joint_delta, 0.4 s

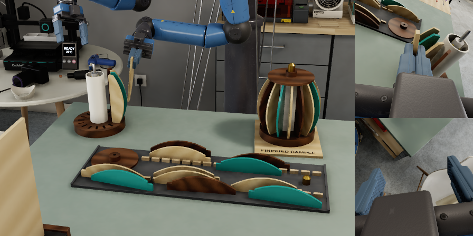R joints -15 23 94 31 -104 -95, 549 23 1072, 3 53 -85, 85 43 31, 94. L joints -32 -16 112 -77 -95 96, 399 273 1049, 46 85 -24, 89 -43 18, 5. Torso joints 802. Base. Camera 755 1780 1593, -28 -85 -43, -94 33 -2

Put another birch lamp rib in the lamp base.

L434530415398544465495 B500500500
